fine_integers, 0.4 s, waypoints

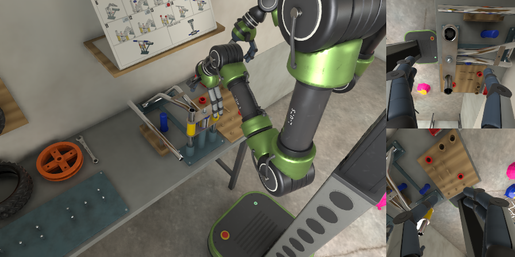R 455 -127 303, 0 0 -100, -54 -84 0, 48, tips 0 -33 145, 12 32 146, -12 32 146. L 399 119 272, 0 0 -100, 99 -15 0, 126, tips 0 74 146, 12 -74 147, -12 -74 147. Base. Camera -62 656 960, 44 -46 -77, -69 -72 4
45501,-12685,30348,30128,-8791,14,4831,0,-3336,14522,1152,3192,14646,-1151,3217,14620,39902,11868,27236,-23743,-20505,2,12610,0,7450,14576,1152,-7369,14662,-1151,-7408,14679,0,0,0

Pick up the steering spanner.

45520,-12696,30340,30129,-8791,14,4846,0,-3365,14526,1151,3203,14639,-1152,3209,14627,40118,16752,25062,-21984,-22314,-333,10401,0,5977,14566,1151,-5812,14648,-1151,-5839,14682,6,6,0
